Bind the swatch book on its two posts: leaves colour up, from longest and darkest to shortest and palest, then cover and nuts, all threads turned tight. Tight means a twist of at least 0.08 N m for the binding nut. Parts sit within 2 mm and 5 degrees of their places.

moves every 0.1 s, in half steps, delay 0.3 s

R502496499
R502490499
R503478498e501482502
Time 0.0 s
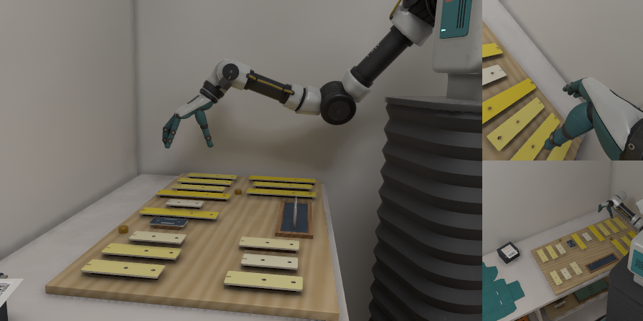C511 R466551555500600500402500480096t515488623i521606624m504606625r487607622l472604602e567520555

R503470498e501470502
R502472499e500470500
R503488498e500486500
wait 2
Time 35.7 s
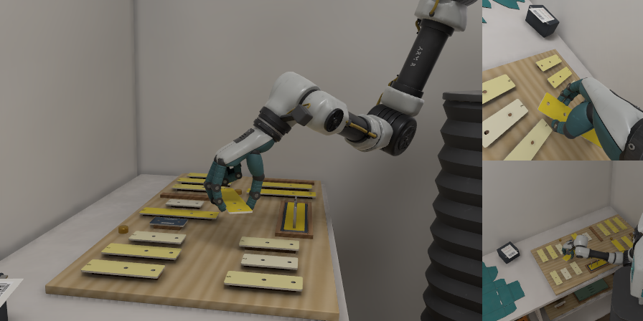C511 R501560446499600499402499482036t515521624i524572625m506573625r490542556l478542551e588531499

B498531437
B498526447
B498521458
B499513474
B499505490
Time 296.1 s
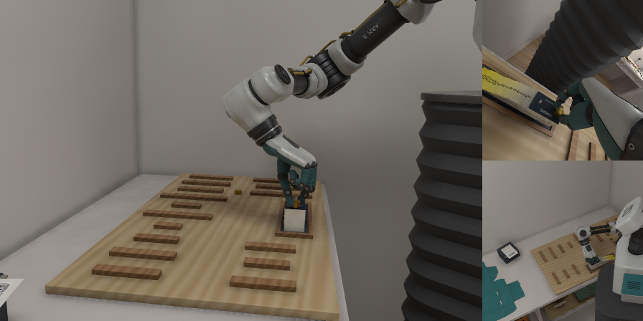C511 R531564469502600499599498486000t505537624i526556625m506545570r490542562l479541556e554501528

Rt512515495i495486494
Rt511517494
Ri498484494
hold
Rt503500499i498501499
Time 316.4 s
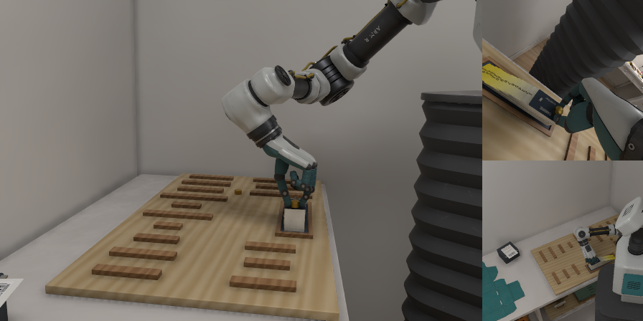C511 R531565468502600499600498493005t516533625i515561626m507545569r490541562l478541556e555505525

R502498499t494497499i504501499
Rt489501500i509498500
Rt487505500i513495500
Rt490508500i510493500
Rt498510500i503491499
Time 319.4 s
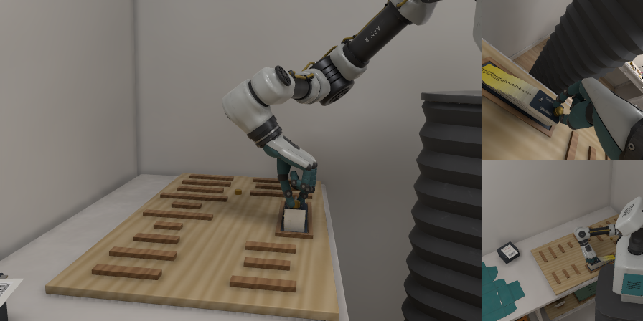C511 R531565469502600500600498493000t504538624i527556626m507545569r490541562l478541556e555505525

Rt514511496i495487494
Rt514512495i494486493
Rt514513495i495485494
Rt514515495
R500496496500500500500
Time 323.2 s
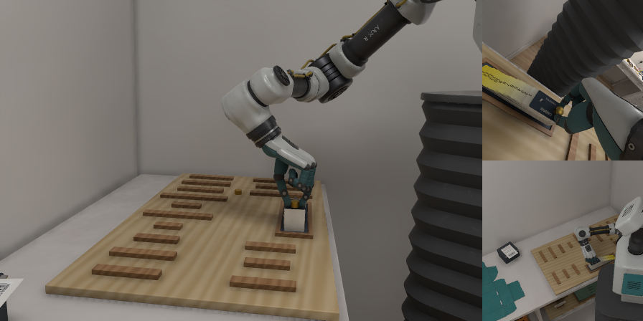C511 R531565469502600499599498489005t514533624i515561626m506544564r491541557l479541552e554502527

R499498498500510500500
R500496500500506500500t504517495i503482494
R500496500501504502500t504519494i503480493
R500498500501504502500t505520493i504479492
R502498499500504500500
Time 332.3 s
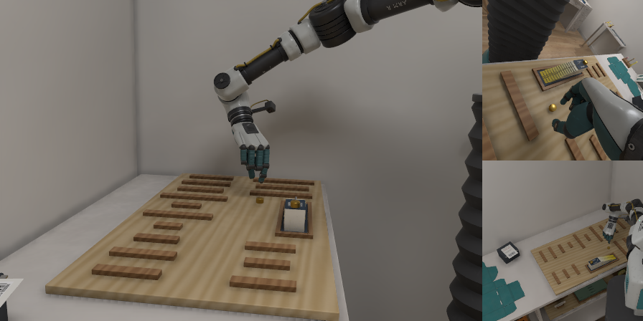C511 R513566527502600498544498410020t515522624i515571625m506544574r490541566l479539560e556470528

hold
hold
hold
R491478489500498500500
R481464483
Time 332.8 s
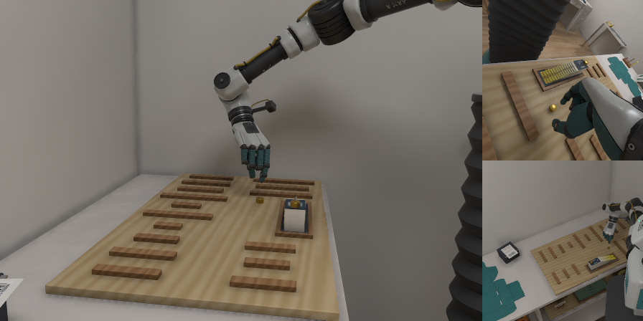C511 R513566527501600499544498410020t515522624i515571625m506544574r490541566l479539560e556468528

R486480476500504500500
R501506474500512500500
R512522480499512503500
R516524488499508503500
R514516492500504500500
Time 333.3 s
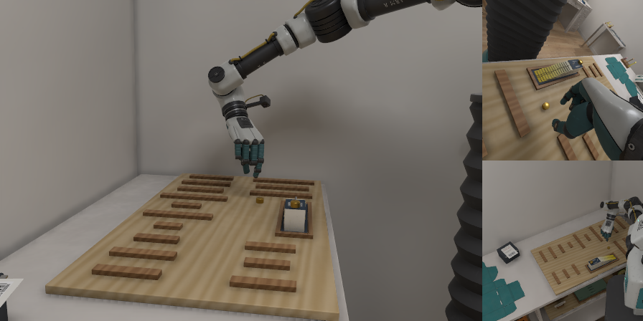C511 R509563524502600499544498410020t515522624i515571625m506544574r490541566l479539560e555467527

R509506495
R507500496500502500500
hold
hold
hold
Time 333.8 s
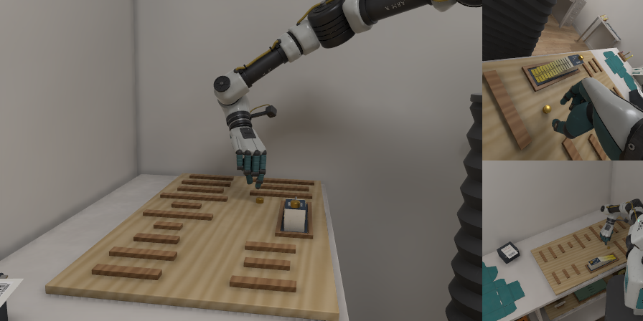C511 R511569522501600498538498408020t515522624i515571625m506544574r490541566l479539560e557470528

R515506494
R525520491
R521528493
R511528496
R507520496
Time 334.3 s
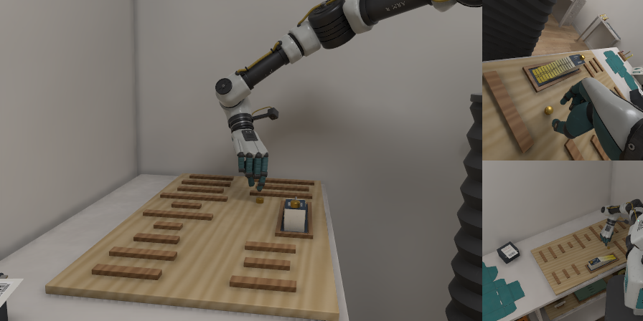C511 R513571521501600498537498407020t515522624i515571625m506544574r490541566l479539560e557470528

R504512495
R503504496
R503500496
hold
hold
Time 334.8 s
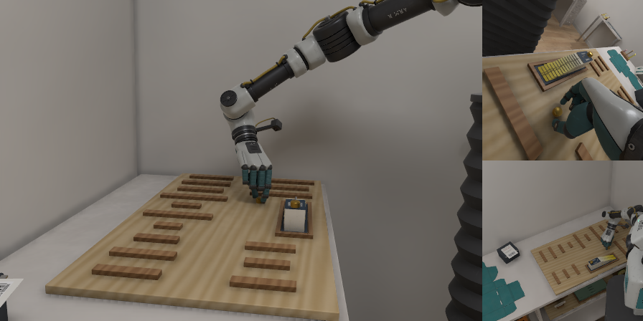C511 R515578521501600498537497407020t515522624i515571625m506544574r490541566l479539560e560478528

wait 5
Rt500505500i500495500
hold
Ri500495500
Rt500504500i500494500
Ri500494500
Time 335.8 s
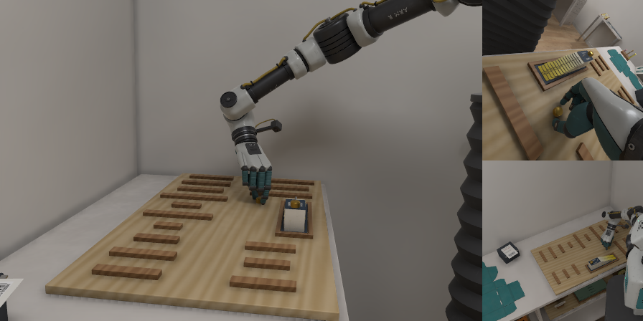C511 R515578521501600498537498407017t515525624i515569626m506544574r490541566l479539560e561479528

Rt500503500i501494500
Rt500503500i501494500
Rt500499500i500498499
Rt501505499i501494498r500500499l500500499
Rt501511497i502490496m500500497r500500497l501500497
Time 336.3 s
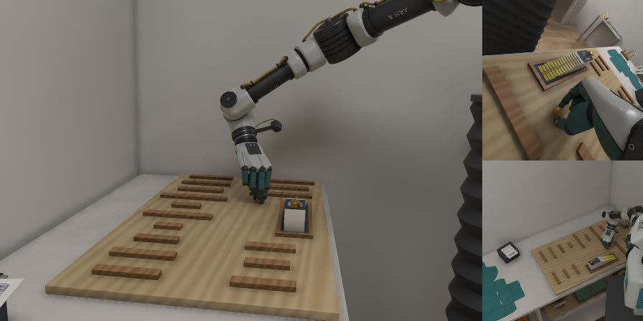C511 R515578521501600498537498407008t515529624i515562626m506544574r490541566l479539560e561479528

Rt501515496i502487496
Rm500500497r500500497l501501497
Rt501514496i502487496m500500497r500500497l501500497
Rm500500497r500500497
Rm500500497r500500497l500500498
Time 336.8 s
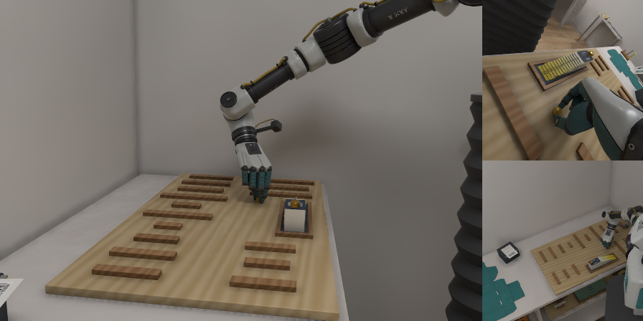C511 R515578521501600498537498407006t515530624i516559625m506544571r490541564l479539557e561479528

Rm500500497r500500497l500500498
R502482499501498502500
R501458497m500500497r500501497l500501498
R495438480500486500500
R485426453499466498500m500500497
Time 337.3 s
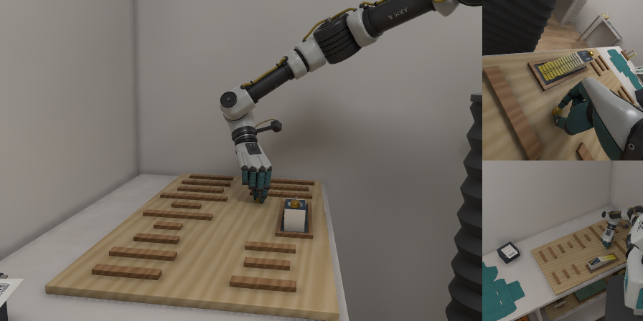C511 R515578521501600498537498407006t515531624i516559625m507544567r490540559l479539554e561479528

R483428429500450500500t502513496m500501498r499501499l500501499
R492438415500442500500
R511454409500438500500
R534476410501440502500t502515496i502485495r500501499l500501500
R553488411501444502500
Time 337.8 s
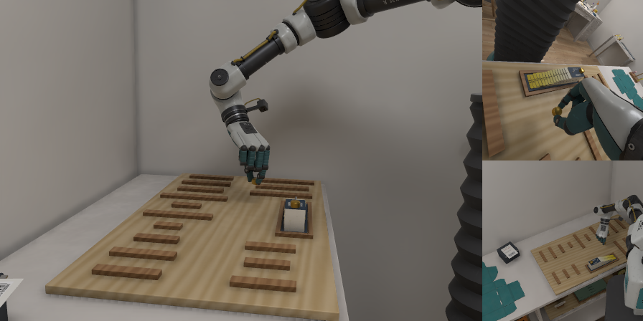C511 R511563510501600498562498422006t515531624i516559625m507545563r490542557l479541551e553464526

R565492415500448500500r500501499
R567494428499456498500
R564494442499464498500
R554496454500472500500
R543498467500480500500
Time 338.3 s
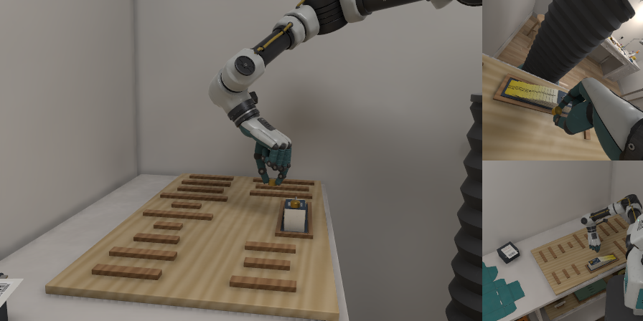C511 R520558488501600500592499461006t516531624i516559626m507545563r490543556l478542551e551463524

R529498479499488498500
R518496488499492498500
R511496491
R505498497
hold
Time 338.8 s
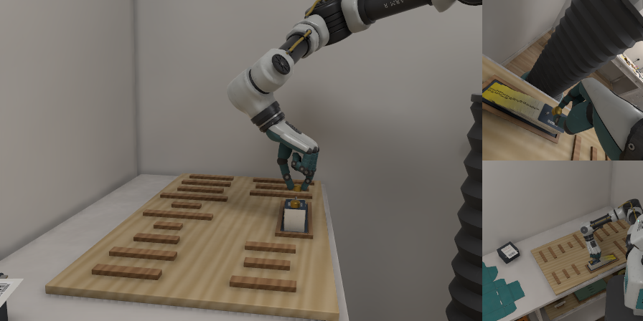C511 R533558476502600500599498485006t516531624i516559626m507545563r490543556l478542551e554470525

Rt500514495
hold
hold
hold
R500498500
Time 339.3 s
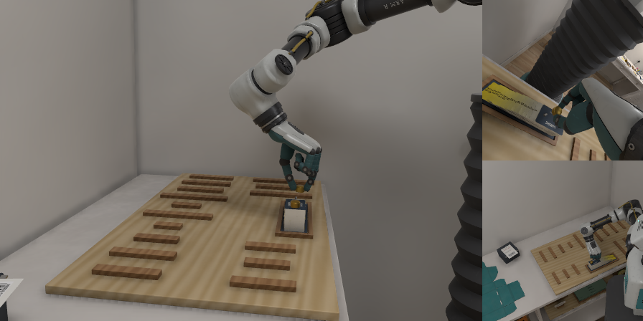C511 R534558476502600499599498486006t516531624i516559626m507545563r490543556l478542551e554471525

R500498500501500502500
hold
hold
hold
R501498502
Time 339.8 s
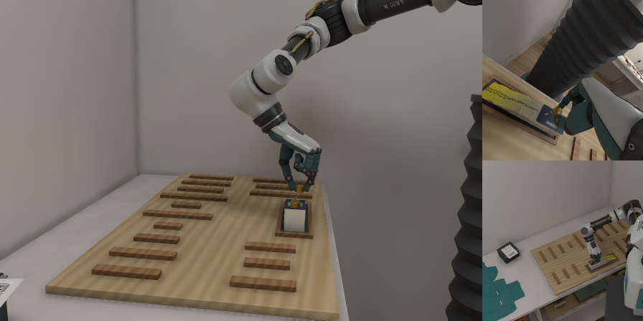C511 R534559476502600500599498486006t515531624i516559626m507545563r490543556l478542551e555471525

R498500505
R497502506
R498504508
R499504507
R498504505
R498504505
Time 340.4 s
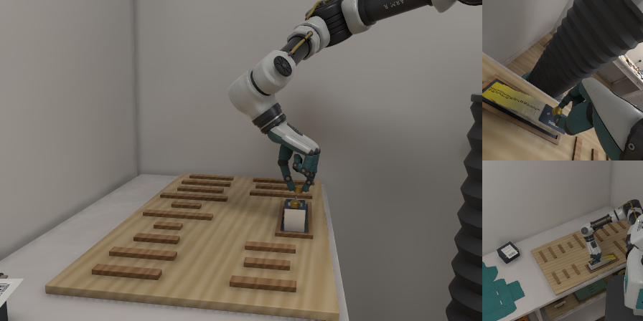C511 R533559477502600500599498486006t515531624i516559626m507545563r490543556l478542551e555471526

R499504503
R500504500
R502504499
R502502499
R502502499
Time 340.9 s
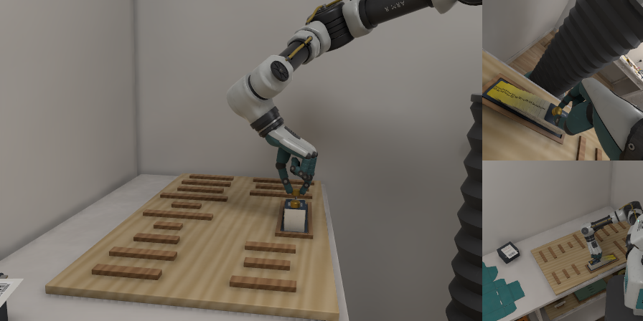C511 R533561479502600500599498486006t515531624i516559626m507545563r490543556l478542551e556473526

R502502499
R502502499
R501500497
R501500497
R502500499
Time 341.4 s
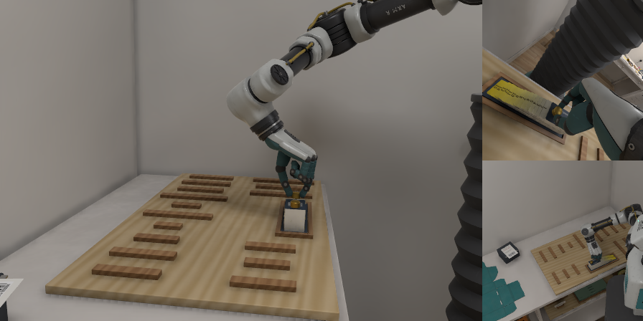C511 R533563479502600500599498486006t515531624i516560626m507545563r490543556l478542551e557477526

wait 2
Rt501507498i501492497
Rt501500500i500499500
Rt500498500i500502500
Rt500497500i500503500
hold
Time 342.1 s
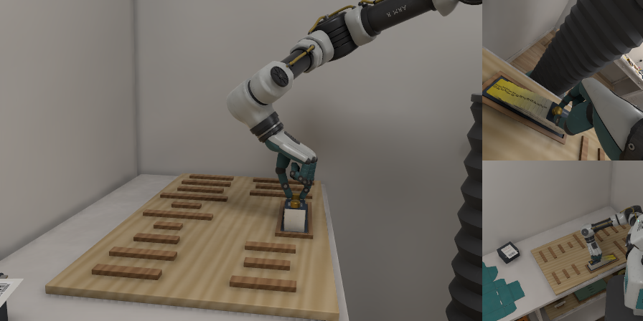C511 R533564479502600500599498486006t515531624i516560626m507545563r490543556l478542551e558479526

R502498499
Rt500502500i499503500m500500501r500500501l500500501
Rt500501500m500498504r500500503l501498503
Rm500497506r500499504l500499503
R501496502m500499506r500497504l501498505
R502496503m500500505r500498504
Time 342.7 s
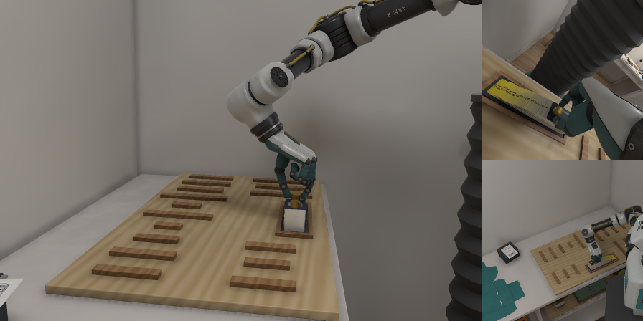C511 R532564479502600500599498486011t515528624i515564626m507545563r490543556l478542551e558479526

Rr500498503
Rr500500502l500500502
Rt500500501r500500502l500500501
hold
hold
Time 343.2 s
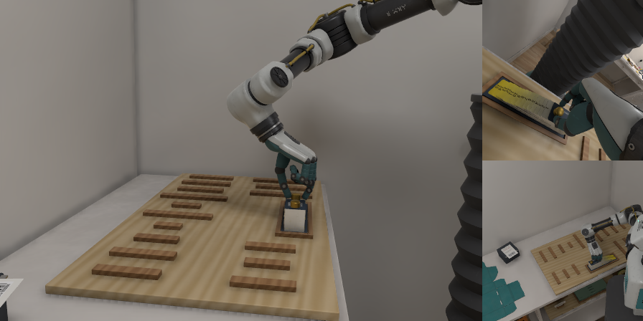C511 R533564480502600500599498486011t515529624i515566626m507543571r490540563l479539557e558477526

hold
Rt500506500i501493500m499500503r500500502l501500502
hold
Rt500501500i501493500l500500501
Rt501505498i501495498
R502498499t501511496i501490496m500500498r500500498l500500498
Rt501518494i502485494m500500497r500500497l501500497
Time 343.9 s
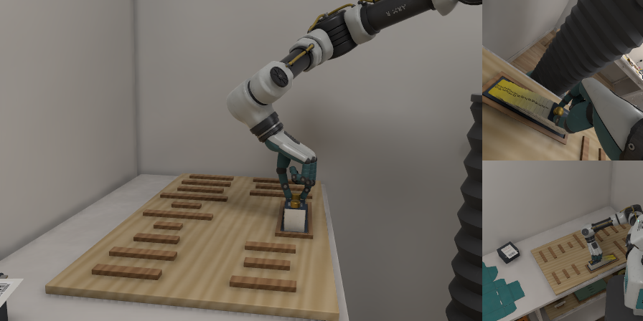C511 R532564480502600500599498486007t515530625i515562626m506543574r490540566l479539560e558477526

Rt502519494i503484494
Rt502518495m500500497r500500497l501501497
Rm500500497r500500497
Rt502517495m500500497l500500498
Rm500500497r500500497l500500498
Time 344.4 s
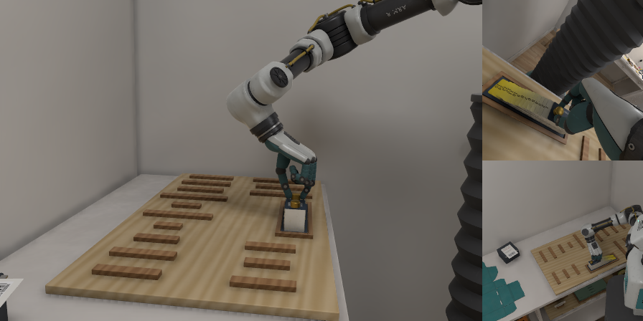C511 R532564480502600500599498486005t514532624i516561625m506543571r490540563l479539557e558478526

hold
Rt503517495m500500497r500501497l500501498
hold
Rm500500497l500501498
Rr500501499
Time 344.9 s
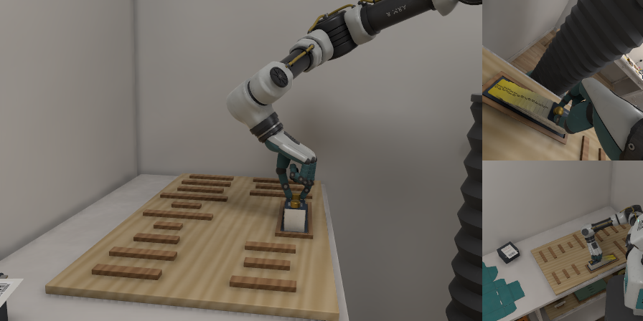C511 R532564480502600500599498486005t514532624i516561625m506544567r490540559l479540554e558478526

hold
Rm500501498r499501499l500501499
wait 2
Rt501509497i501492497m500499502r500500501l500499501
Rt500496500i500504500m500499503r501499502l501499502
Rt498495500i501504500m500499504r501499503
Rt494497500i506502500m500500503r500499503l501499502
Rt489502500i510498500m500500503l500500502
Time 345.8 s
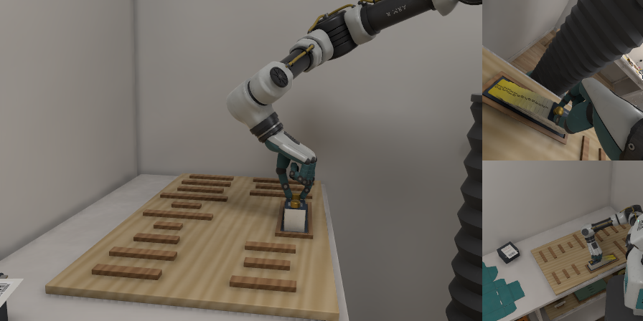C511 R532564480502600500599498486006t515532625i516561625m506544563r490542557l478542551e558478526

Rt488506500i512494500r500500502l500500502
Rt492508500i508493500m500500502
Rt501510500i501491499r500500502
Rt509513499i494487497l500500501
Rt513515498i492485495m500500501
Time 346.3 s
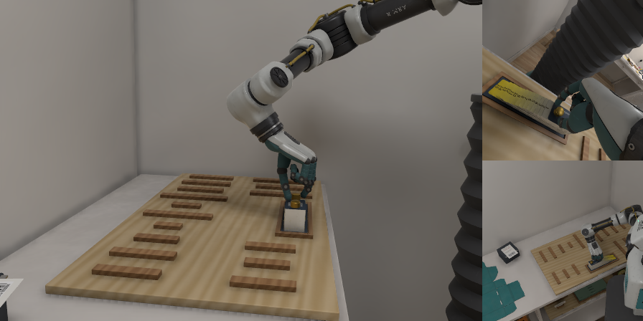C511 R533564480502600500599498486008t504530625i526562626m506543568r490540560l478541554e558478526

Rt514509499i494489496
Rt514509498
Ri495489495
Rt513512496i494488494r500500501
Rt513513495
